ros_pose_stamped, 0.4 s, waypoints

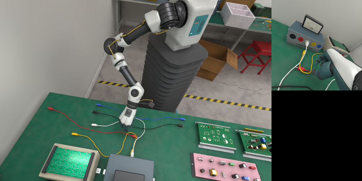R 293 -485 81, 18 -4 -98, 59 -79 14, 6, tips 15 31 125, 15 62 126, 6 43 75, -10 41 66, -21 39 59. Base. Camera 588 -650 870, -53 32 -78, 42 90 8
pose: {position: {x: 0.2931, y: -0.4854, z: 0.0814}, orientation: {x: 0.943, y: 0.318, z: 0.082, w: 0.047}}
gripper: {position: 0.0061}
thumb: {thumb_x: 0.0154, thumb_y: 0.0315, thumb_z: 0.1246}
index: {index_x: 0.0154, index_y: 0.0618, index_z: 0.1256}
middle: {middle_x: 0.0061, middle_y: 0.0434, middle_z: 0.0748}
ring: {ring_x: -0.0098, ring_y: 0.0405, ring_z: 0.0656}
little: {little_x: -0.0215, little_y: 0.0393, little_z: 0.0593}
base: {forward: 0.0000, left: 0.0000, turn_left: 0.000}

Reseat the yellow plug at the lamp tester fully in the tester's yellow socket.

pose: {position: {x: 0.2928, y: -0.4761, z: 0.0610}, orientation: {x: 0.905, y: 0.414, z: 0.080, w: 0.056}}
gripper: {position: 0.0063}
thumb: {thumb_x: 0.0154, thumb_y: 0.0314, thumb_z: 0.1246}
index: {index_x: 0.0153, index_y: 0.0625, index_z: 0.1257}
middle: {middle_x: 0.0060, middle_y: 0.0432, middle_z: 0.0748}
ring: {ring_x: -0.0098, ring_y: 0.0405, ring_z: 0.0657}
little: {little_x: -0.0213, little_y: 0.0393, little_z: 0.0594}
base: {forward: 0.0001, left: 0.0001, turn_left: 0.000}
